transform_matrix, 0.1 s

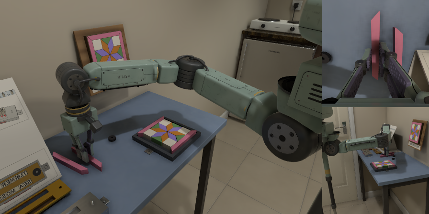R 631 362 30, 0 0 -100, -30 95 0, 14. Base. Camera 71 487 486, 71 -51 -48, -58 -82 2
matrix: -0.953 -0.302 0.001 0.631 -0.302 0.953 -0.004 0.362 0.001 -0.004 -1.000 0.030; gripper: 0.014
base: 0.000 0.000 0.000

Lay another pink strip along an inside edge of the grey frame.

matrix: -0.953 -0.302 0.000 0.631 -0.302 0.953 -0.004 0.363 0.001 -0.004 -1.000 0.035; gripper: 0.009
